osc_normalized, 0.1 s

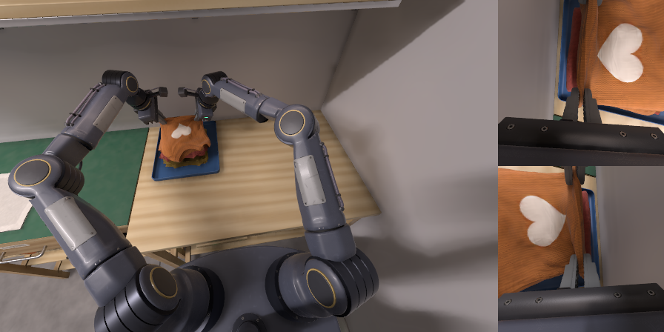R 688 135 934, 34 46 -82, 91 6 41, 8. L 680 271 936, 34 -16 -93, -94 -6 -33, 7. Base. Head -7 54. Camera 47 -7 1450, 58 -7 -81, -12 -99 0

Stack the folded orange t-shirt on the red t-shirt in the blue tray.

[0.026, 0.002, -0.022, -0.002, 0.003, 0.009, 0.88, 0.019, 0.003, -0.018, 0.001, 0.016, -0.001, 0.87, 0.000, 0.000, 0.000, 0.000, 0.000]
